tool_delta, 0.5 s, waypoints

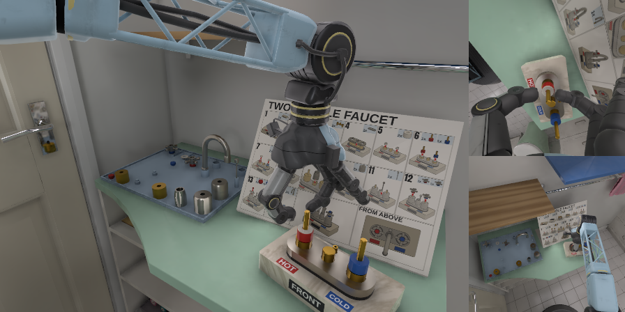R 117 307 435, 0 100 0, 89 0 45, 28, tips 0 -27 158, 30 124 157, 0 25 160, -30 125 157. Camera 1250, 0 40 92, 100 1 0

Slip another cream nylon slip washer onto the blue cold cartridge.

R675411508497500517499t500499501i500500500m500500500r500501499
